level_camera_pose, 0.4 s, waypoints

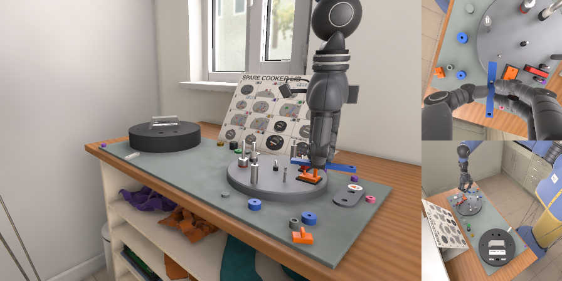R 215 185 487, 2 100 5, 43 -6 90, 8, tips 0 -17 159, 15 14 160, -15 14 160. Base. Camera 278, 0 27 96, 100 1 0
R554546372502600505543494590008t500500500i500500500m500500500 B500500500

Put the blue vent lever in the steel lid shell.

R544545394504600504565495576000t500504497i500496498m500496498 B500500499
